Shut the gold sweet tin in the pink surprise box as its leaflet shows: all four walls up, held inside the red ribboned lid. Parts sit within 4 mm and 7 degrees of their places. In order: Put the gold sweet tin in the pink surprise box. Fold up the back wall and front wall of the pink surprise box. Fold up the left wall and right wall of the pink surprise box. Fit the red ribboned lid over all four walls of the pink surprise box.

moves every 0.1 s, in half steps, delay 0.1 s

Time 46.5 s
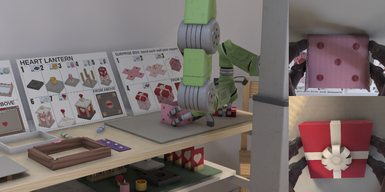C512 R587620747500600500479500402097t518441647i518555646m482555647r482444646e617562676 L538617704446553565423500437087t519553647i518450647m482451647r482553647e538573594

Rt500502501
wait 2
R499474496500502500500
R496446493500504500500
R483426487500510500500
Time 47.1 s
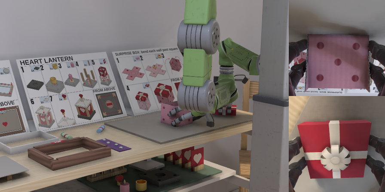C512 R587618747500600500479500402095t518442648i518553647m482553647r482444646e617562676 L538617704446553565423500437087t519553647i518450647m482451647r482553647e538573594

R471420476500516500500
R454426465500524500500
R438440454498530501500
R427454447498532501500
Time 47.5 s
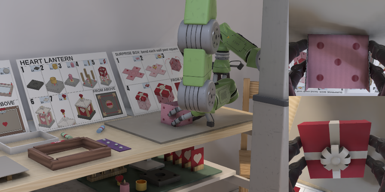C512 R579601741500600501465501406095t518442648i518553647m482553647r482444646e616558675 L538617704446553565423500437087t519553647i518450647m482451647r482553647e538573594

R422466444498534501500
R420478439498532501500e483484500 Le502500499
R417484437498530501500e479482501
R417492437498526501500e475490502
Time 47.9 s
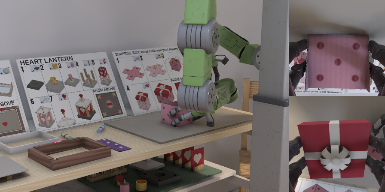C512 R562594729500600501444501417095t518442648i518553647m482553647r482444646e613555675 L538617704446553565423500437087t519553647i518450647m482451647r482553647e538573594

R415496438499524503500e472498505
R418502439499524503500
R423504442498522501500
R434506451498518501500
